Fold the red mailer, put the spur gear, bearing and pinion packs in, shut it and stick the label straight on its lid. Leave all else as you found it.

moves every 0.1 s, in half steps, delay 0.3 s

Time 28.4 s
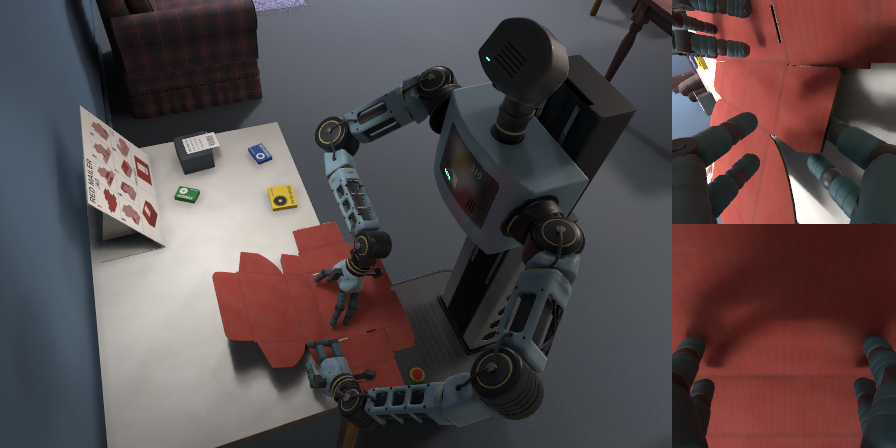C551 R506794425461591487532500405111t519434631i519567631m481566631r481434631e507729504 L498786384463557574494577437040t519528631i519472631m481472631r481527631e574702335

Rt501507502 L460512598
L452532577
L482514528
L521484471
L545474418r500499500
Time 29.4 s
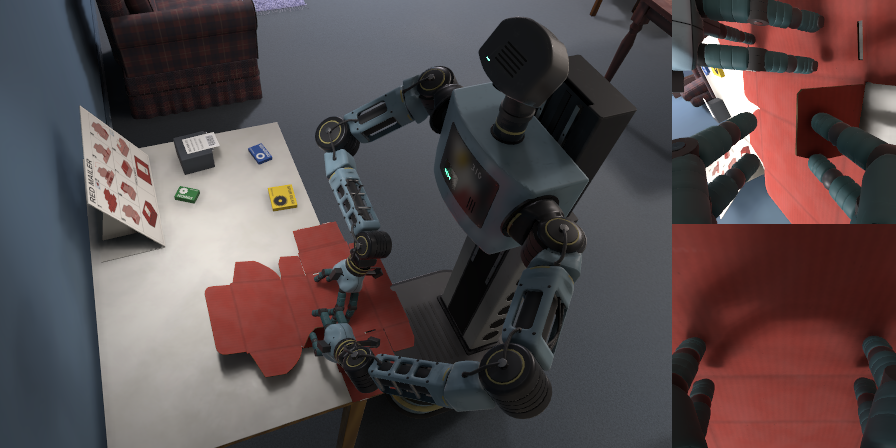C551 R506794425461591487531500405111t519434631i519566631m481566631r481434631e507729504 L500777396464558573494577436040t519528631i519472631m481472631r481528631e576697333

R501510503t501506503 L641520508513496481500e608514487
L645524520515498480500e604512493
L648526525515498480500e602508499
L648526526515498480500
L644534524515498480500
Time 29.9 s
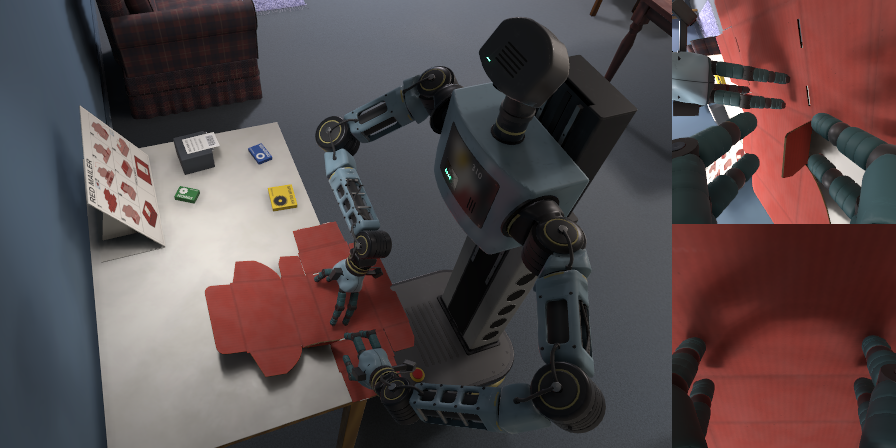C551 R506794425461591487531500405111t519434631i519566631m481566631r481434631e507729505 L521779385466556576500581441040t519528631i519472631m481472631r481528631e596699328

L633546525515498482500
Rt502507502 L598576523511498487500
Ri500491503 L555596525507500492500
L512574546
L487530568
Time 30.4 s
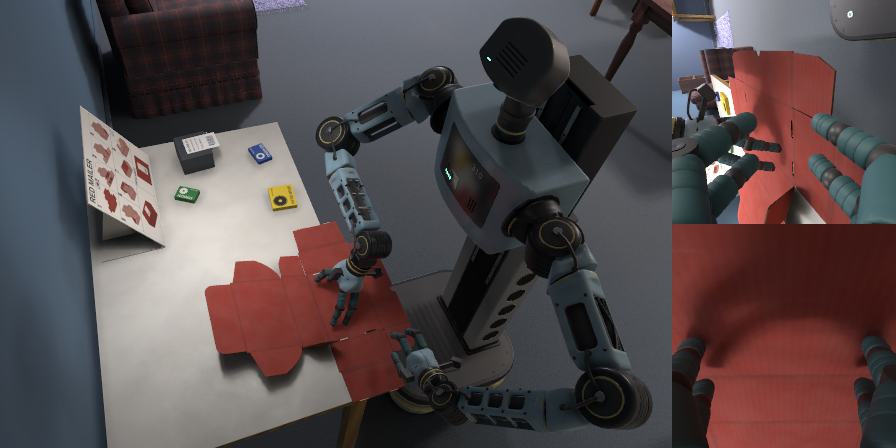C551 R506794425461591487531500405111t518434631i519566631m481566631r481434631e507729504 L549785390471552581512586450040t519528631i519472631m481472631r481528631e614700328

L481468567
Ri500491502 L486426554
L484410554e535472497
L479416567e515484499
L473444586e477506500
